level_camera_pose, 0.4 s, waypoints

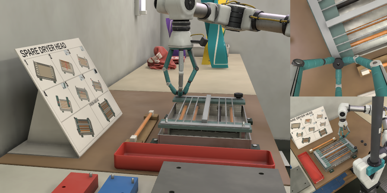R 116 259 1269, 0 100 0, -89 0 -46, 20, tips 0 -17 198, 14 9 199, -14 8 199. Camera 325, 0 21 98, 100 0 0
R529565567500600500411500454020t500500500i500500500m500500500

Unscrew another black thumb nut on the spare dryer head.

R529565567500600500400500501024t500497500i501501500m498502500
